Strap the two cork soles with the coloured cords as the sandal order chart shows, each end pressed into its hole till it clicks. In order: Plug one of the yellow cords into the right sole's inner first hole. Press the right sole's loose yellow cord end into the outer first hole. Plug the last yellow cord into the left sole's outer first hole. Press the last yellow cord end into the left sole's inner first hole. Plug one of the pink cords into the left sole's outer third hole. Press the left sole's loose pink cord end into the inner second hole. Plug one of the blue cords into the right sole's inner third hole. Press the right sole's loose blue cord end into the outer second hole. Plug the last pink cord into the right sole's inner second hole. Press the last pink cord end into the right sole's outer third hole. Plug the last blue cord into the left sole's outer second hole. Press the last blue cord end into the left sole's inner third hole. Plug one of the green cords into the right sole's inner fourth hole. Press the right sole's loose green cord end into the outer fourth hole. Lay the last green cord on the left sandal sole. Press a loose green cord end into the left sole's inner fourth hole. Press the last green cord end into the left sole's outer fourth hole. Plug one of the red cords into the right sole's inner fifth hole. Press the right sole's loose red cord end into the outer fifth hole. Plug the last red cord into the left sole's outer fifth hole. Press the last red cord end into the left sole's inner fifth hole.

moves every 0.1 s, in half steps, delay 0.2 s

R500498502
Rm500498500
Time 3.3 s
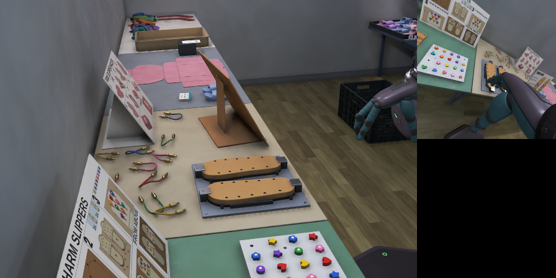C525 R595610477500600500403500524096t515488623i521606624m504606625r487607622l472604602e651511543

Ri498500500m500481499r500489501l500498501
Ri496500500m500456485r500458494l502476507
Ri495500500m502444462r502436467l506446496
Rm502458456r503448447l507438468
Ri498500500m502482468r502476456l504462454
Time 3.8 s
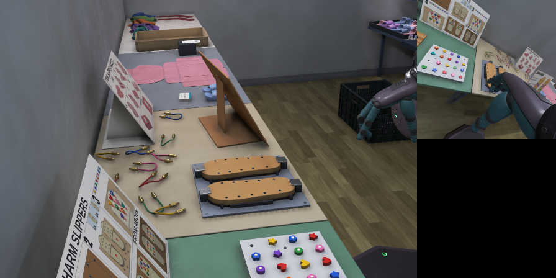C525 R595610477500600500403500524081t515488623i517606624m504562610r488564614l474578609e651511543

Rl502488462
Rm500499494l500500484
Rm500500496r500501495l501500494
R502496502r500500498l500500498
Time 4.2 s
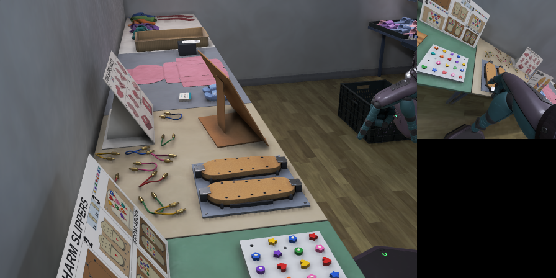C525 R595610477500600500403500524072t515488623i516605624m506544578r490540571l478539563e651511543

R502484502m500500498r500500498e500486498
R502466502r500500498e500468498
R500448502r500500498e500452500
R500436502e501446504
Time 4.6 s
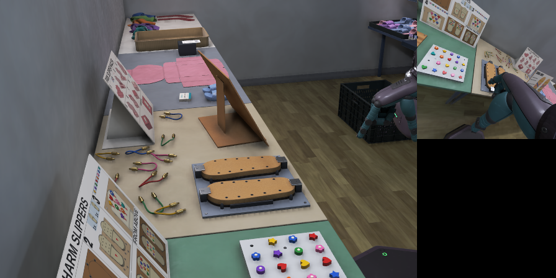C525 R595608477500600500403500524072t515488623i516605624m506544575r490540568l478539560e651510543

R500438502e500446502
R500442502e500446500
R501446504e500446498
R500444502e500446498
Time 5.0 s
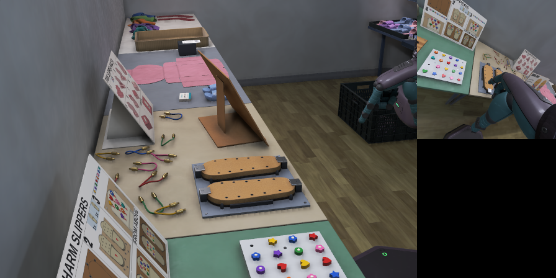C525 R595598477500600500403500524072t515488623i516605624m506544574r490540566l478539560e651502543

R503444504e500446498
R502444502e500446498
R502446502e500446498
R500452502e497448494
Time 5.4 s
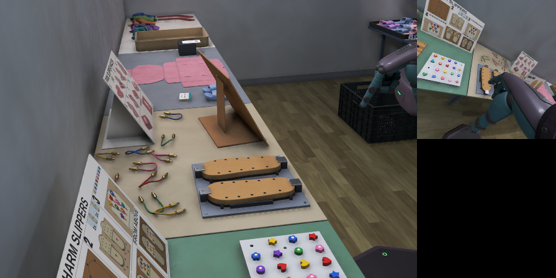C525 R595588477500600500403500524072t515488623i516605624m506544574r490540566l478539560e651490544

R500466502e496456491
hold
hold
hold
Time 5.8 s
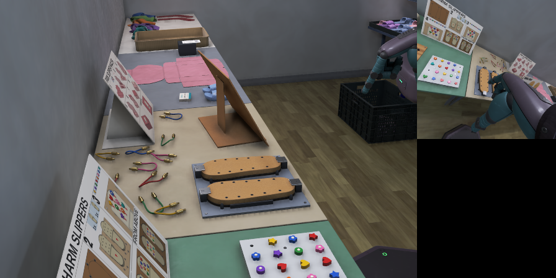C525 R595582477500600500403500524072t515488623i516605624m506544574r490540566l478539560e651484543

hold
hold
B505498502
B515494508
B529489514
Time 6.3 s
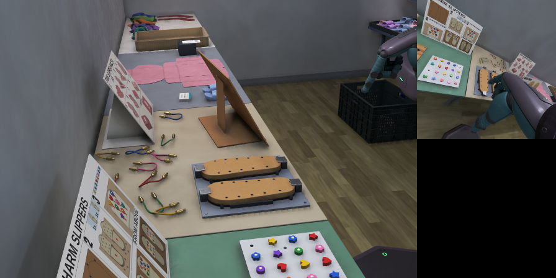C525 R595582477500600500403500524072t515488623i516605624m506544574r490540566l478539560e651482543

B541485520
B550482525
B556480528
B560478529
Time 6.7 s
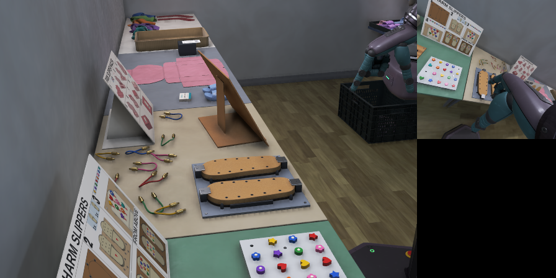C525 R586581482500600500402500519072t515488623i516605624m506544574r490540566l478539560e638482551

B560478530
B557479529
B550482525
B542485521
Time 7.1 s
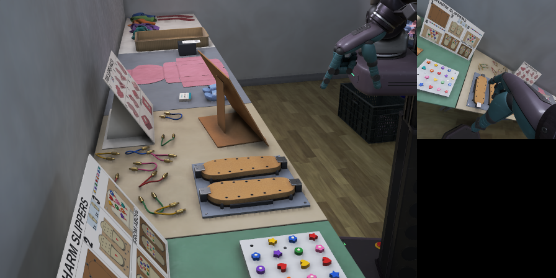C525 R573581489500600500401500511072t515488623i516605624m506544574r490540566l478539560e622482560

B531489516
B518493509
B508497504
B508495505
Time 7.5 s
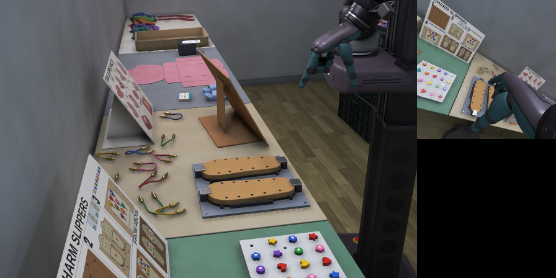C525 R562582493500600500400500505072t515488623i516605624m506544574r490540566l478539560e605482567

B518488510
B531480516
B543475521
B550471526
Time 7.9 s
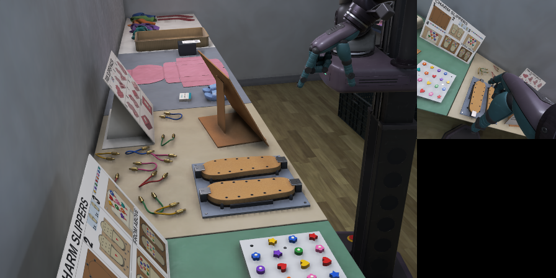C525 R560581495500600500400500503072t515488623i516605624m506544574r490540566l478539560e599482572

B554468528
B555467529
B554468528
B549471527
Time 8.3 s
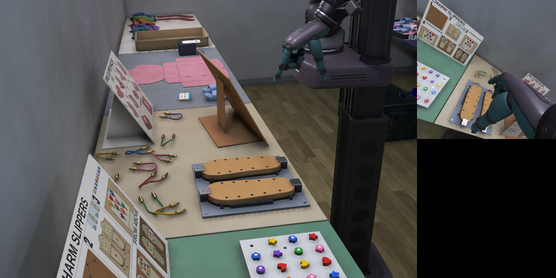C525 R547581503500600500400500496072t515488623i516605624m506544574r490540566l478539560e585482581

B542475523
B533480518
B523487512
B511494506
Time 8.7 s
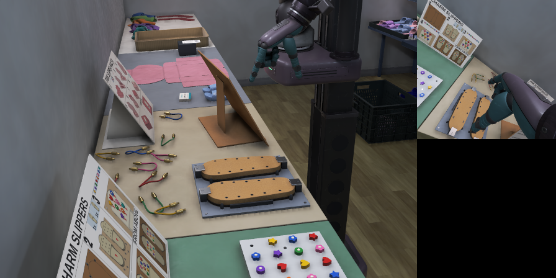C525 R534582511500600500401500488072t515488623i516605624m506544574r490540566l478539560e563482592

hold
hold
hold
hold
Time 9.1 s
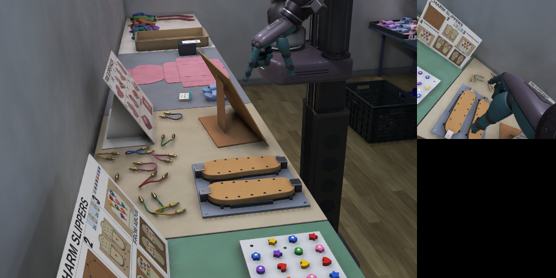C525 R533582512500600500401500487072t515488623i516605624m506544574r490540566l478539560e560482593

hold
hold
hold
E500501
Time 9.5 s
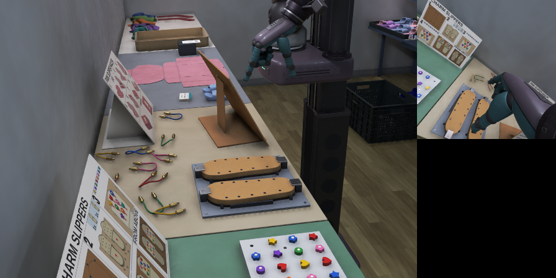C525 R532581512500600500401500487072t515488623i516605624m506544574r490540566l478539560e560482593

E501513
E504537
E506559
E507565
E505549
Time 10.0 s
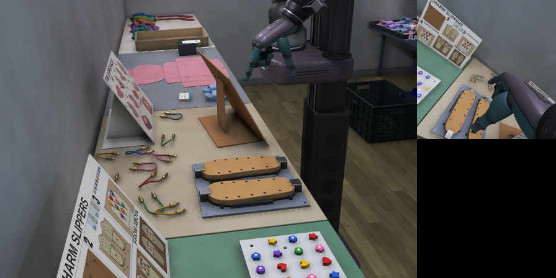C525 R532581512500600500401500487072t515488623i516605624m506544574r490540566l478539560e560482593

hold
hold
hold
hold
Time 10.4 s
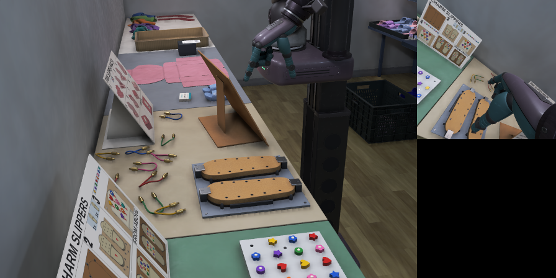C525 R532581512500600500401500487072t515488623i516605624m506544574r490540566l478539560e560482593

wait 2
R485488501512496491500t500504501i500496501
R468480497525492481500t500512501i500489501
R446486492534486469500t500511501i500488501
R434504491535482463500t500512499i500486495
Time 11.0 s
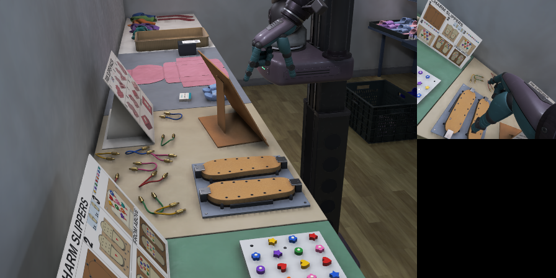C525 R532581512501600502401501487071t515488623i516604624m506544574r490540566l478539560e560482593

R425528489532478458500t500510494i500487488
R420544490527474455500t500512487i500487483
R414560489519468453500t501511484i501490487
R412570488511464451500t501510488i501490494
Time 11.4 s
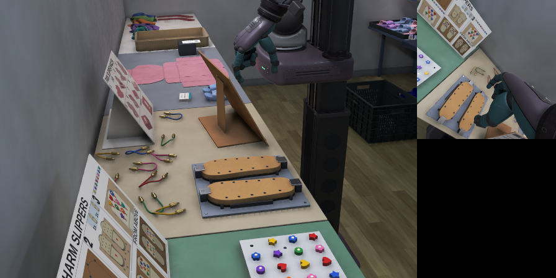C525 R523581511519596522405523480045t515504623i516585620m506544574r490540566l478539560e553485587

R410578488503460451500t501513494i501490499
R410586488497458452500i501495500
R408592489488454454500t501509499i501495500
R410598490481452459500t499499499i500498499
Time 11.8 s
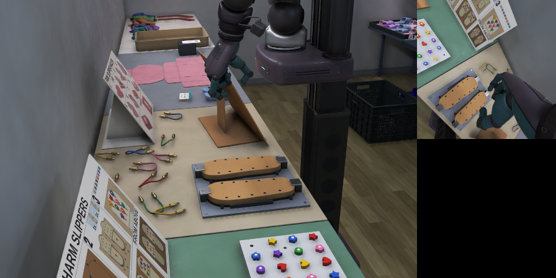C525 R507593508540583538424554464021t517521607i517570608m506544574r490540566l478539560e532497575

R410602490474448463500t500503498i501492497m500500498r500501498l501501498
R412606490468446468500t500500499i500498500m501500500r500501500l501500500
R414610491465446474500t501502500m500500501
R417612493462446479500t500501500i500499500m500500501r500500501l500500501
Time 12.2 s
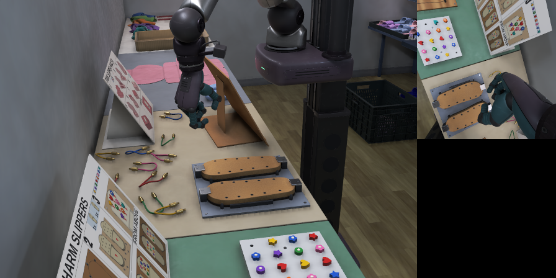C525 R492610506548576543452564440014t517526606i518565606m506543573r490540565l479539559e510512573

R421614494458446486500t501508498i502492497m500500498r500500498l500501498
R425616495455446492500t500501500i500501500m500500501r500499500l500501500
R431618497453448498500m500500501l500500501
R437620498452448503500r500500501
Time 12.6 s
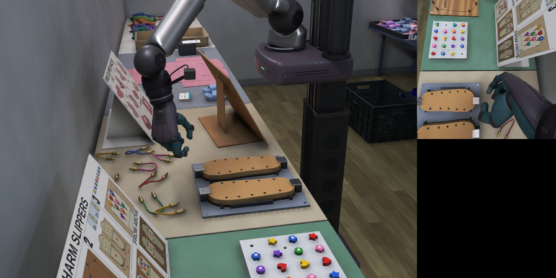C525 R479627505546579542480555419010t517528605i518563606m506543574r490540566l479539559e496528575

R446622504451450507500
R457618507454454512500
R473586508467468511500
hold
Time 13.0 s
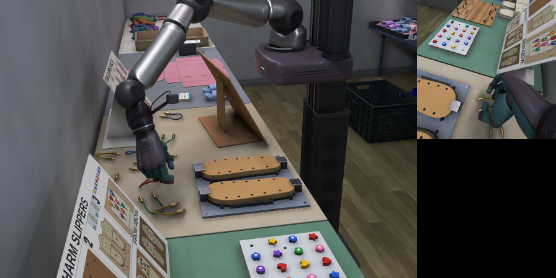C525 R467647504535588532507531405012t517528606i518566607m506543574r490540566l478539560e485550579

R497512503
hold
hold
hold
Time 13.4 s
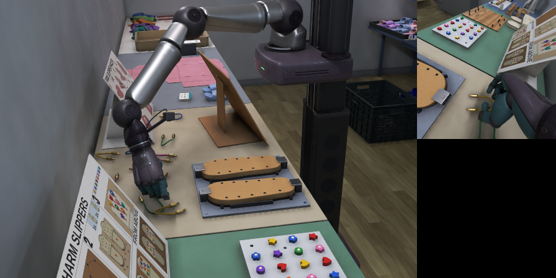C525 R463658504527594523520518404012t517528606i518566607m506543574r490540566l478539560e482560582

hold
hold
R505496503
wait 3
R521526497500492500500
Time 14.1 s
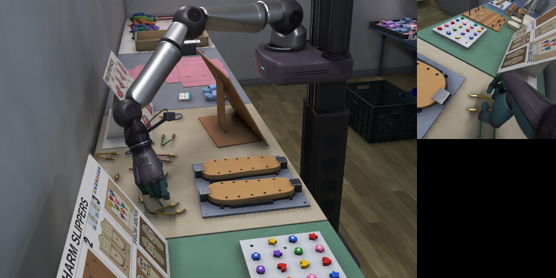C525 R464658504527594523519518404012t517528606i518566607m506543574r490540566l478539560e482560582

R537554492500486500500
R546574494500486500500
R537572500
R526560504
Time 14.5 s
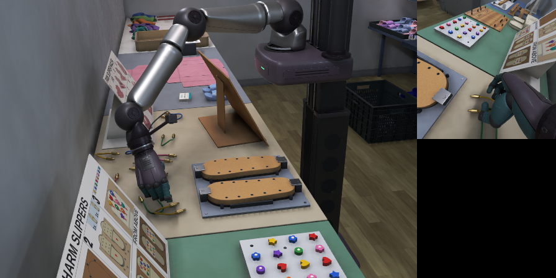C525 R466662504526594524523518404012t517528606i518566607m506543574r490540566l478539560e483562581

R515546506
R507532504
R505522503
hold
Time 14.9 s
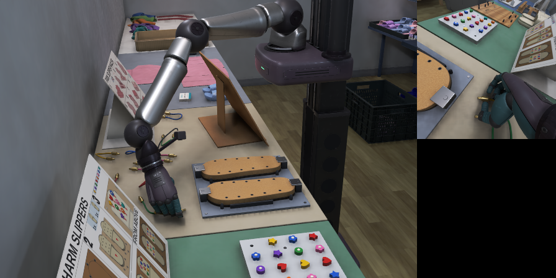C525 R471674503525594525526518405012t517528606i518566607m506543574r490540566l478539560e484571579

R503506503
Ri499501502
Rt500504501i500497502
hold
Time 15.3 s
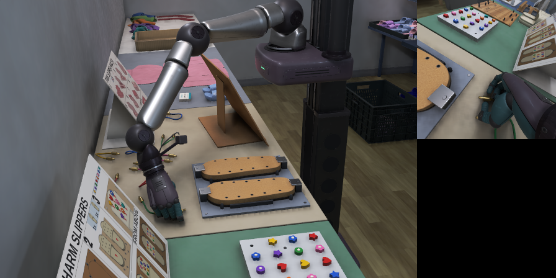C525 R471675503525594524526517405011t517528606i518565606m506543574r490540566l478539560e484572578

Rt500504500i500496501
Rt500503500i500496501
Ri500496501
Rt500502500i500496501
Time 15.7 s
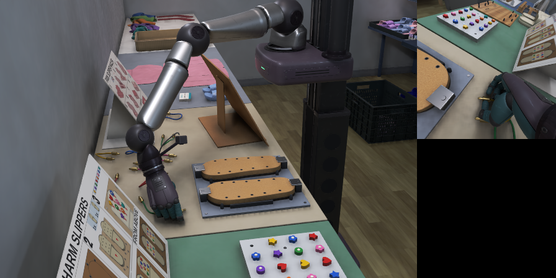C525 R471675503525594524526517405007t517531607i518562607m506543574r490540566l478539560e484572578

Rt500497500i500496501
Ri500495500
hold
Ri500495500
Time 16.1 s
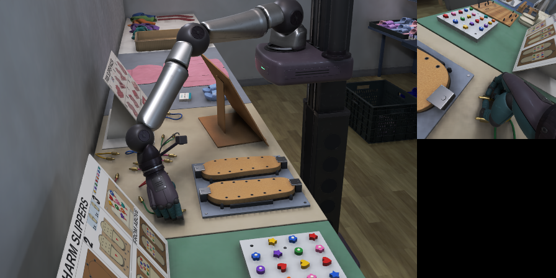C525 R471675503525594524526517405003t517533607i518558608m506543574r490540566l478539560e484572578

Rt500503499i500498499
Rt501510496i501493496m500500497r500500498l501500498
Rt502516492i503488491r500500497
Rt502516491i503486490m500500497l501500497
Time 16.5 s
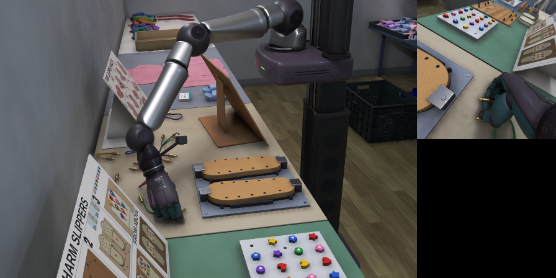C525 R471675503525594524526517405003t517531607i519554608m506543574r490540566l478539560e484572578

Rt501517491i504484489m500500497r500500497l501500497
Rm500500497r500500497
Rm500500497r500500497l500500498
Rm500500497r500500497l500500498
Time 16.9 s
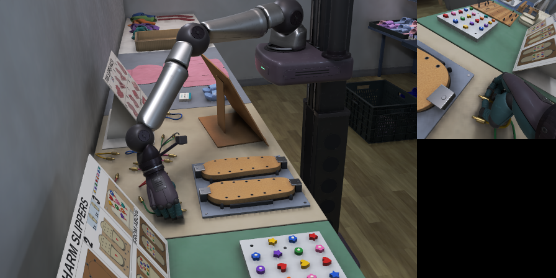C525 R471675503525594524526517405000t519534606i519554608m506543571r490540563l479539557e484572578

hold
Rm500500497r500501497l500501498
hold
R503502505m500500497l500501498
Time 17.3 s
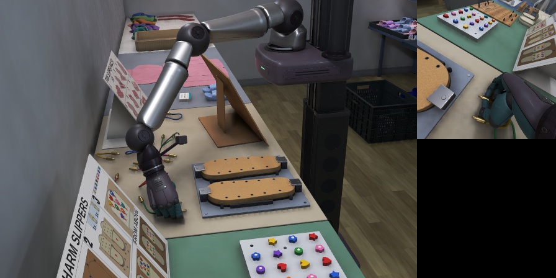C525 R471675503525594524526517405000t519534607i519554608m507544567r490540559l479539554e484572578

R503494505
R503482507m500501498r500501499l500501498
R502462509
R501442513t499512493i503486491m500501499l500501499
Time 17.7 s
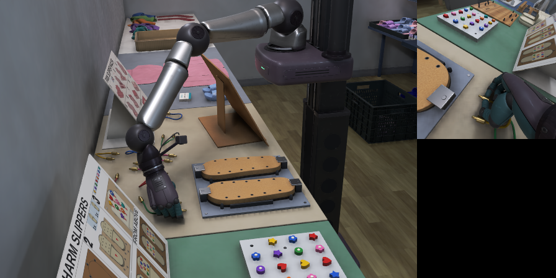C525 R471675503525594524526517405000t519534607i519555608m507544564r490541557l478541552e484571579

R498428516t499507496i502490494m500501499r499501499
R499422520t499506496i502491494
R499420522r499501499
R499418524r500501499
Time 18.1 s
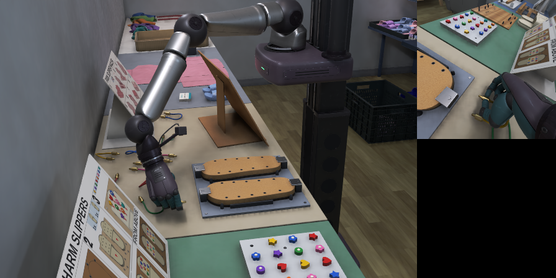C525 R471666505525594524526518405001t518534607i519555608m507545562r490542556l478542551e482561582

R499418522
R497418520
R500420516
R499434512
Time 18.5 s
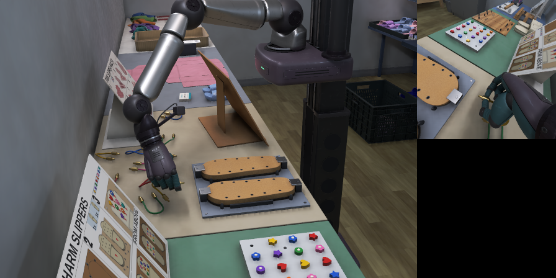C525 R471654508525594524526518405001t518534607i519555608m507545562r490543556l478542551e481552586

R503458507
hold
R502494502
hold
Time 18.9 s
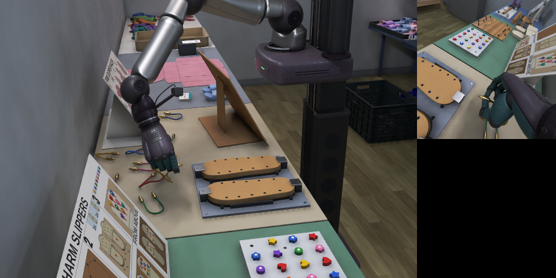C525 R470643510525594524526518405001t518534607i519555608m507545562r490543555l478542551e482543589

hold
R502498502
hold
hold
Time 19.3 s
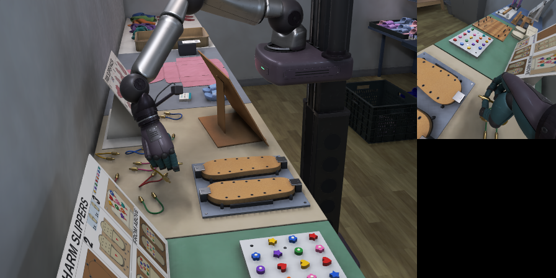C525 R470643510525594524526518405001t518534607i519555608m507545562r490543555l478542551e482543589

hold
R512476519485512501500t498506497i502490494
R524456536471524500500
R536448558465540502500
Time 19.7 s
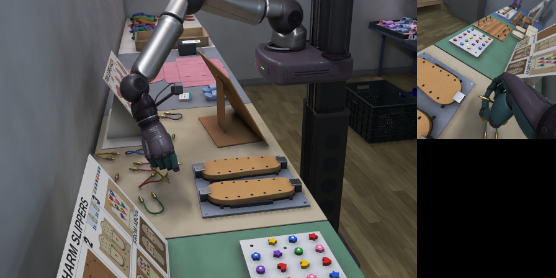C525 R470643510525594524526518405001t518534607i519555608m507545562r490543555l478542551e481542590

R546456568466548505500m500500501
R551470571476556507500
R553482572484560507500
R554490570494562509500t500507496i501490493
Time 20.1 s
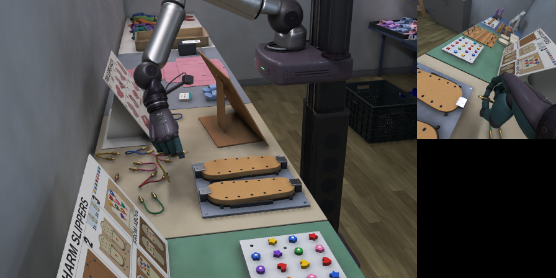C525 R475636517527596503507502400001t517534607i520554609m507545562r490543555l478542551e480532608

R552498567503564513500t500509495i501488492
R551502565512564517500t500511494i502487491
R549506563518566521500t500512493i503485489
R546508560524564522500t501514492i503484488
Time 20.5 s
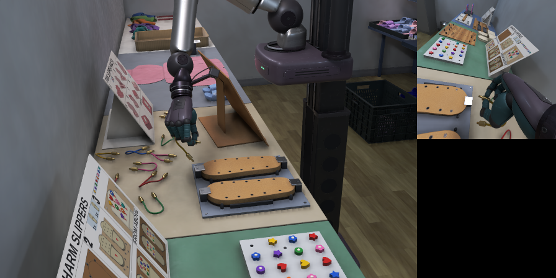C525 R483634527520597489472495404001t517534607i519554608m507545563r490543555l478542551e484521621

R540510556527560525500t501516491i504483487
R534510549531554526500
R531512542533550524500
R528512537534546522500e587484380
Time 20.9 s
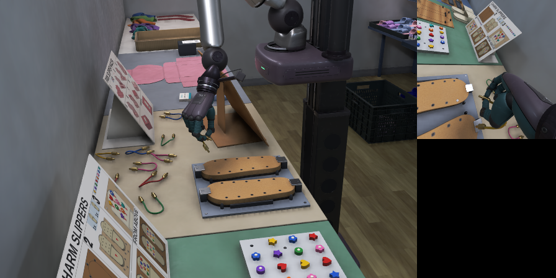C525 R492636539504600498436501423001t517534607i519554608m507545563r490543555l478542551e500504600

R527514533536542523500e572502393
R528518531540540523500
R529522527544540524500
R529528525548540525500
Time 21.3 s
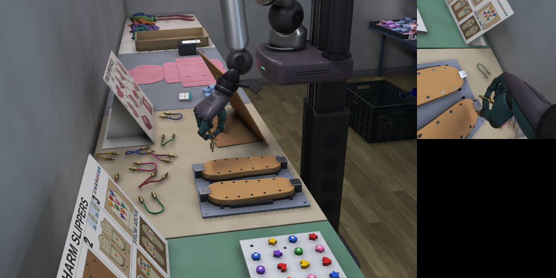C525 R495638545494599514419504441001t517534607i519554608m507545563r490543555l478542551e511502585

R528534521551540526500
R524542514555540527500
R518552504556536525500
R512560501541524518500
